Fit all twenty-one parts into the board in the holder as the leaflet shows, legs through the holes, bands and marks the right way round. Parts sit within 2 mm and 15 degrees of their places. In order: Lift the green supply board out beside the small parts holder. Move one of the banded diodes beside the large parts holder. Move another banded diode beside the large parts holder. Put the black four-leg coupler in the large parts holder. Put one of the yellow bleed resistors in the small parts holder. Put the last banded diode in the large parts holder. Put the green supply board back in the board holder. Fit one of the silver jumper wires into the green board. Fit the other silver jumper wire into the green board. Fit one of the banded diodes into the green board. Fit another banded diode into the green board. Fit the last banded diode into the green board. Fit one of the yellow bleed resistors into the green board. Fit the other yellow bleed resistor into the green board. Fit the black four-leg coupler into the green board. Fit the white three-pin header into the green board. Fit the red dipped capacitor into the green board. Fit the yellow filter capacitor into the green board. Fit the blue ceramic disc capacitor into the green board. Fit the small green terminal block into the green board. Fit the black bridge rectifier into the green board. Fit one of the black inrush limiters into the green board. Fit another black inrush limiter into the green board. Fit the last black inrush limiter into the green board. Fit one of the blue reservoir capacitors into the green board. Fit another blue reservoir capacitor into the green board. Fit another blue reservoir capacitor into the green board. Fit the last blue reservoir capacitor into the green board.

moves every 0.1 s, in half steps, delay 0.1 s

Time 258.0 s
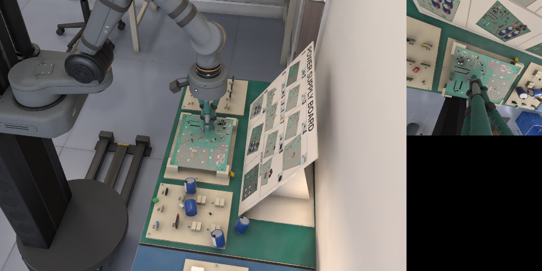C547 R504729474500600498581499442002e457618480

R523500562502466500500
R523500562500466500500
R522500560500464500500
R522500560502466502500
R522500558502466502500
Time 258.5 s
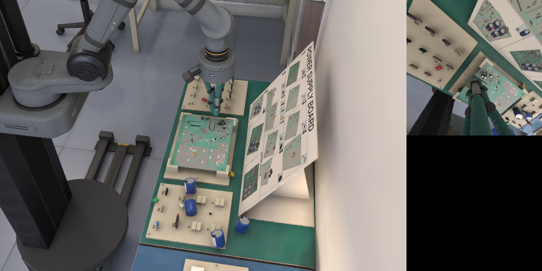C547 R510729490500600499596500473002e461620489

R522500556500466500500
R520500554500466498500
R517502548502468500500
R516502540502470500500
R515504532502474500500
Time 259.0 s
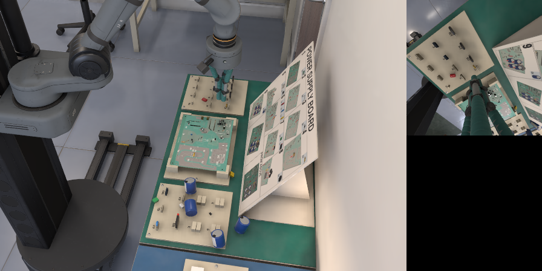C547 R515730505499600499600501504002e465623496

R510506527502478500500
R507510519500480500500
R506512511500484500500
R503520506500490500500
R500526500
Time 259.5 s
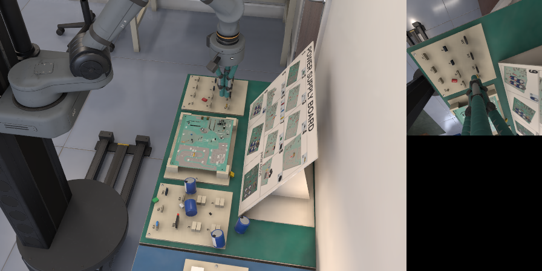C547 R517732511499600500597501523002e468626499

R500522498
R500516498
R500508500
hold
hold
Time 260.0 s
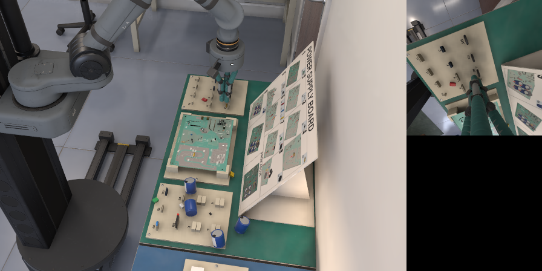C547 R517737511499600500597501524002e471628500

R500500500
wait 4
R498500500500498500500
R496502501
R498508500
R500510500
R500510500
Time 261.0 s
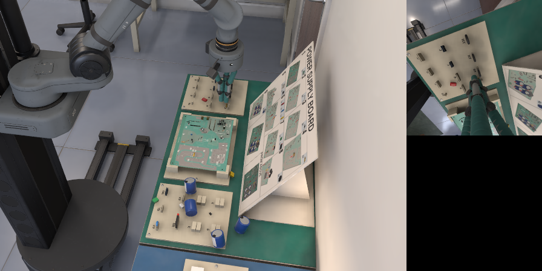C547 R516737511499600500597501525002e471628500

R500508500
R500508500
hold
hold
hold
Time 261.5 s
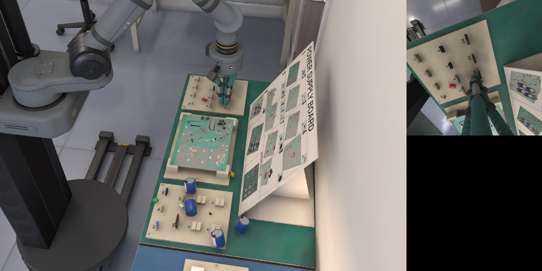C547 R516740511499600500597501525002e472629500

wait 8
R496502501
R494502503
R492502503
R492502503
R492502503
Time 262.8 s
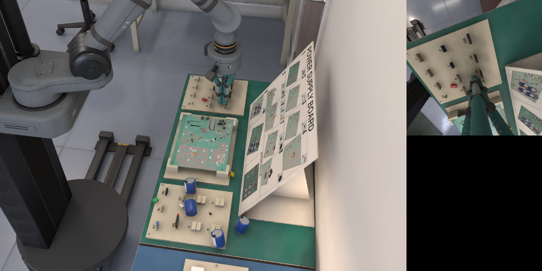C547 R515740511500600499597501525002e471628500

R492502503
R492502503
R492502503
R494500501
R494498501
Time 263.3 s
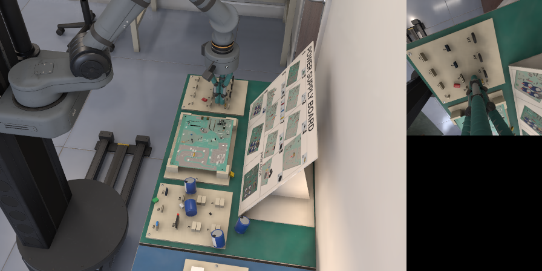C547 R513740512499600500597501525002e470627501

R492500503
R494500503
hold
hold
R500500500
hold
